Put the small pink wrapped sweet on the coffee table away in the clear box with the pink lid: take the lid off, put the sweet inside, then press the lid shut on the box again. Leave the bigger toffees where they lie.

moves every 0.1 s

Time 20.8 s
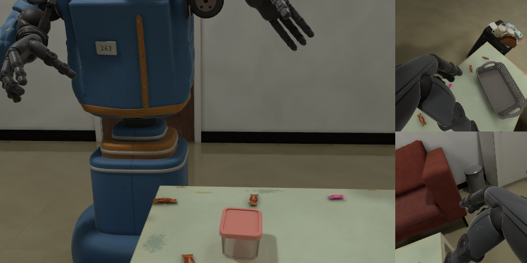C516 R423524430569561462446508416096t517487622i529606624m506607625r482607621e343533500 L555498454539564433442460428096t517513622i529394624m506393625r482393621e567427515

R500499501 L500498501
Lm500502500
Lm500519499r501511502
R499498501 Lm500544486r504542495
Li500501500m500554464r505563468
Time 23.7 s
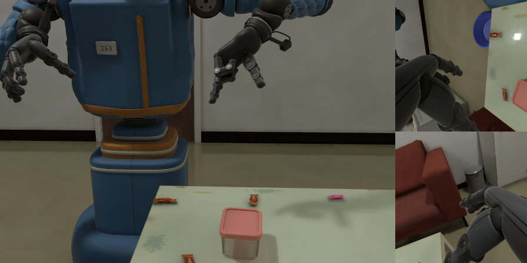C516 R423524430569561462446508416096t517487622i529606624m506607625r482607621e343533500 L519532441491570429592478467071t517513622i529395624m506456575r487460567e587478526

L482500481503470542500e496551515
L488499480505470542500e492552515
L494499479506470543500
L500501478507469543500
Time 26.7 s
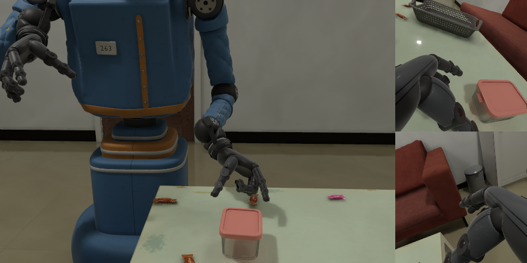C516 R423524430569561462446508416096t517487622i529606624m506607625r482607621e343533500 L525594440485560421401491511071t517513622i529395624m506456575r487460567e523553556

hold
L500497501
hold
hold
hold
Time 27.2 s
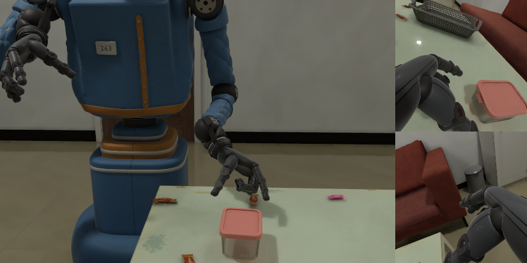C516 R423524430569561462446508416096t517487622i529606624m506607625r482607621e343533500 L525594440485560421401491511071t517513622i529395624m506456575r487460567e523553556

L500503496t500495501i499505501
L500509490
L500515484t500496501e501504479
L500519479501500500500e504504472
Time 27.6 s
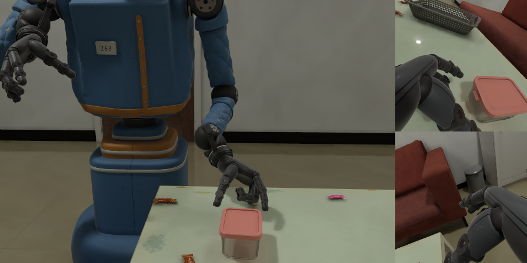C516 R423524430569561462446508416096t517487622i529606624m506607625r482607621e343533500 L525599435486560421401491511064t517508623i528400624m506456575r487460567e522554552

L500518477e504503469
L498513477e500503472
L497508481
L497505485
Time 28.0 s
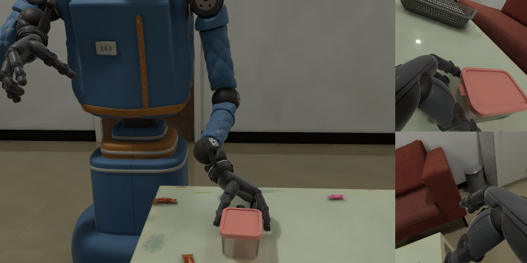C516 R423524430569561462446508416096t517487622i529606624m506607625r482607621e343533500 L524605426486561422401491511063t517508623i528400624m506456575r487460567e523555540

L498501492
hold
hold
Lt500496500i500505500
Lt500493500i500507500
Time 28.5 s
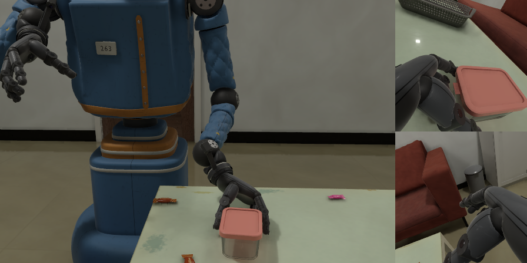C516 R423524430569561462446508416096t517487622i529606624m506607625r482607621e343533500 L524605424485561422401491511059t517505623i528403625m506456575r487460567e522555538

Li500507500
Lt500494500i500507498
Lt500494497i500507495
Lt500493495i500506493
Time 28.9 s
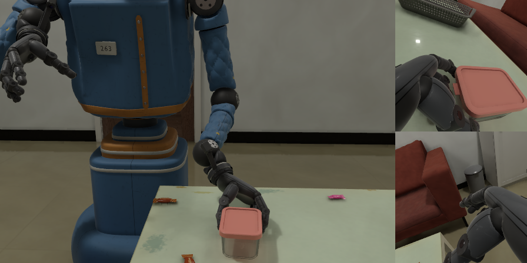C516 R423524430569561462446508416096t517487622i529606624m506607625r482607621e343533500 L524605424486561422401491511048t517498622i527412621m506456575r487460567e522555538

Lt500491499i500506501
Lt501482503i499517503m500500497r500500497
Lt501472501i497530499
Lt502468498i497534495m500500497r500500497
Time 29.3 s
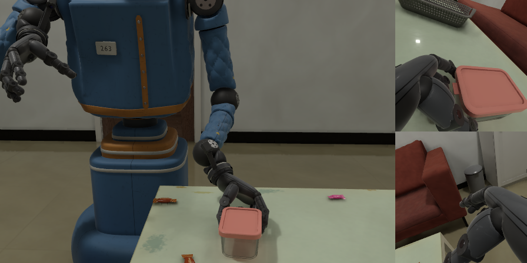C516 R423524430569561462446508416096t517487622i529606624m506607625r482607621e343533500 L524605424485561422401491511045t515495623i527413623m506456573r487460564e522555538

Lt503467496i497532493m500500497r500500497
Lt505467496m500500497r500500497
Lm500500497r500500497
Lm500500497r500500497
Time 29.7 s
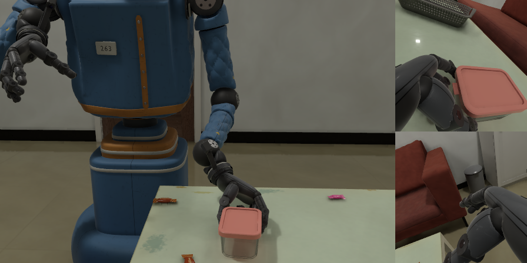C516 R423524430569561462446508416096t517487622i529606624m506607625r482607621e343533500 L524605424485561422401491511044t515495623i527413623m506456569r487460560e522555538

hold
R501499501 L500498500m500500497r500499498
R503501501499498501500 L499492501500501500500
R506505500499495503500 L496485504500502500500m500500497r500499498
R511509500498492504500 L485485513499506500500
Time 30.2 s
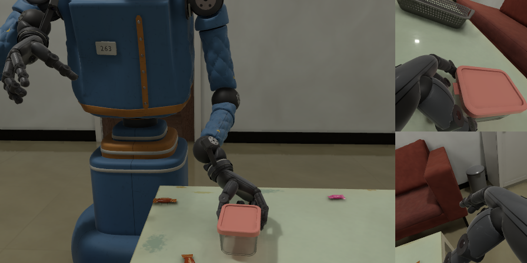C516 R424525430569562464449506414096t517487622i529606624m506607625r482607621e343533500 L523602425484561422401491513044t515495623i527413623m506456565r487459558e523555539

R515512500498489506500 L473489521499510500500e507497521
R518515500498486507500 L464494528500513500500t506467496m500499499r500499499e508496524
R520516499497485508500 L461497530500515500500e507495525
R521516499497484508500 L459498532500516500500e506494524
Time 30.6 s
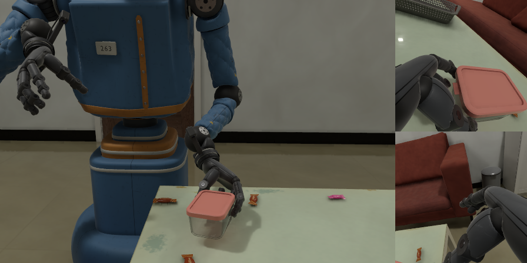C516 R432532430568568475467499406096t517487622i529606623m506607625r482607621e343532499 L509600436470561426405491530045t515495623i527413623m506455563r486458556e525553550

R521516499497484508500 L461499530499515500500e505494521
R521517499497484508500 L468504525499512500500e503496514
R521517500497485508500 L477510518500509500500e500498508
R521517499497485508500 L488513509500505501500
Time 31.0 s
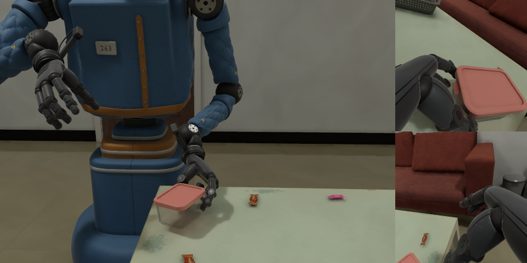C516 R441540430564576488491492401096t517487622i529606623m506607625r482607621e345529494 L494602447458561433412491547045t515495623i527413623m506455563r486457556e526551557

R521517499497484508500 L496512503
R522516499497484508500 L500507501
R522516500497485508500
R522517500497485508500
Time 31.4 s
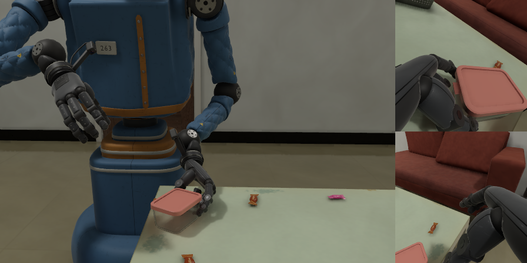C516 R451549430556583499516488402096t517487622i529606623m506607625r482607621e350527489 L493605447456560433413490549045t517495623i527413623m506455563r486457556e525552557

R521517500497485509500
R522517500497484509500e516488481
R522517500497484508500e518487481
R522517499497485508500 L500500501500500499500
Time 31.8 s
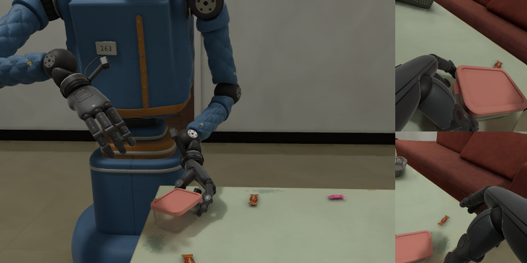C516 R460557430544590507540487409096t517487622i529606623m506607625r482607621e357522481 L493605447456560433413490549045t517495623i527413623m506455563r486457556e525552557

R522516500497485508500
R522517501497484508500
R521517500497484508500
R522517500497485508500
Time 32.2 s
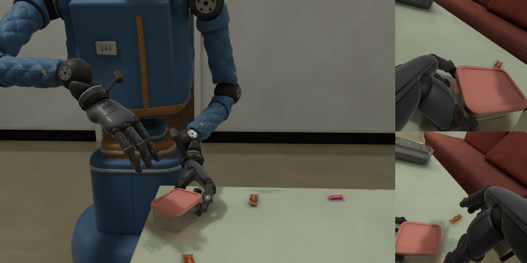C516 R469566430530595512562490422096t517487622i529606623m506607625r482607621e368517475 L493605447456560433413491549045t517495623i527413623m506455563r486457556e525552557

R522517500497485508500
R522517501497484508500
R522517501496485508500
R521520505496487507500
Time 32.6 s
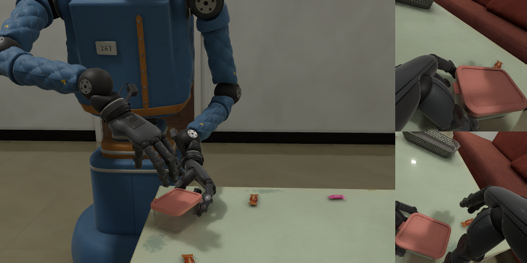C516 R479574430515598512579495439096t517487622i529606623m506607625r482607621e383514472 L493605447456560433413491549045t517495623i527413623m506455563r486457556e525552557

R519523509498490505500
R514520511499494503500e523504504
R508513510
R503506506
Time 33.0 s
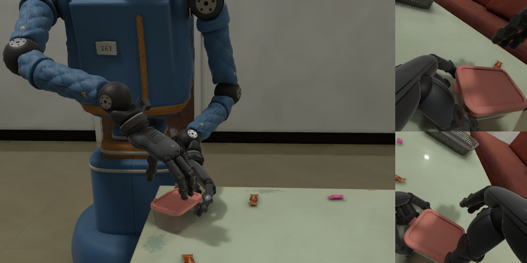C516 R485583434509599512585499448096t517487622i529606623m506607625r482607621e393516474 L493605447456560433413491549045t517495623i527413623m506455563r486457556e525552557

hold
hold
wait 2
R499498501
R498497502
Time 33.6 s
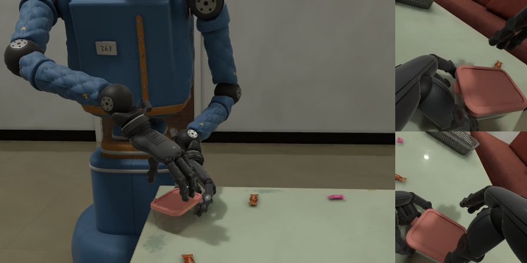C516 R485583434509599512585498448096t517487622i529606623m506607625r482607621e393516474 L493605447456560433413491549045t517495623i527413623m506455563r486457556e525552557

hold
hold
hold
R502501505t500502501i500499500m500499500r500498500
R505505509t500509503i500495502m500497501
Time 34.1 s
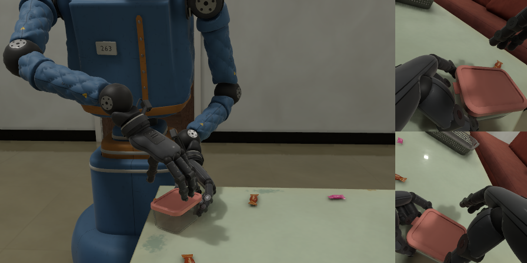C516 R485584435509599512585498447096t517488622i529605624m506607625r482606621e392516474 L493605447456560433413491549045t517495623i527413623m506455563r486457556e525552557

R509509514t500504501i500498501m500498500
R511513517t500499500i500501500
R510516517t500496499
R508517514499501500500i500501500
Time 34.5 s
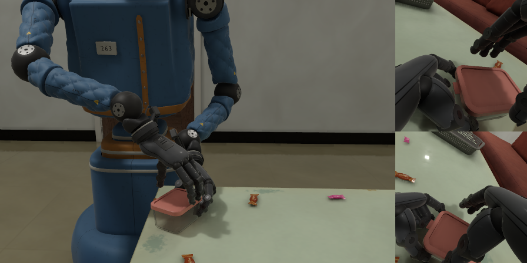C516 R489590441509599512585498448096t517490623i529604624m506605625r482605621e396520477 L493605447456560433413491549045t517495623i527413623m506455563r486457556e525552557

R505514509
R502511505
R499506502
R499501501
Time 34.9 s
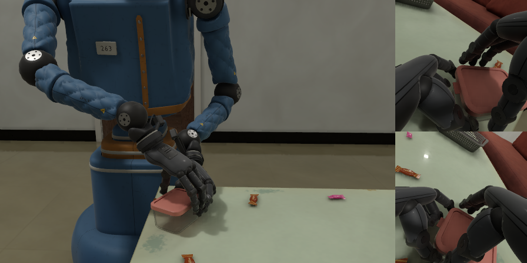C516 R491595444509599511585498447096t517489623i529603624m506605625r482605621e398523479 L493605447456560433413491549045t517495623i527413623m506455563r486457556e525552557

R499499500500500500500
Rt500502501i500498500m500497500r500497500
R500498501t500504501i500496500m500495500r500495500
Rt500505501i500497500m500495500r500495500
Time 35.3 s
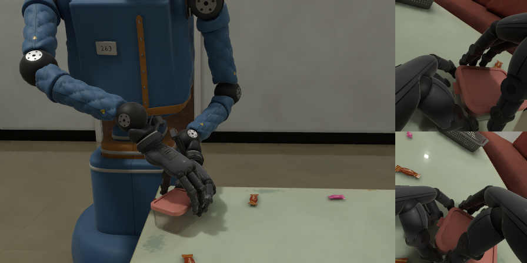C516 R491595444509599511585498447093t517491623i528598626m506602625r482602621e398523479 L493605447456560433413491549045t517495623i527413623m506455563r486457556e525552557

Rt500505501m500495500r500495500
Ri501505498m500495500r500495500
Rt500498500m500495500r500495500
Rm500495500r500495500
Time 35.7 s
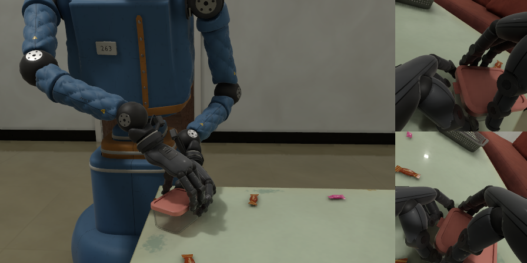C516 R491595444509599511585498447087t517494624i528598626m506596625r483596621e398523479 L493605447456560433413491549045t517495623i527413623m506455563r486457556e525552557

Rm500499500r500498500
Rt500516503i500495501m500496500r500497500
Rt501536503i499484503m500490500r500495500
Rt502549498i498476502m500485499r501492501
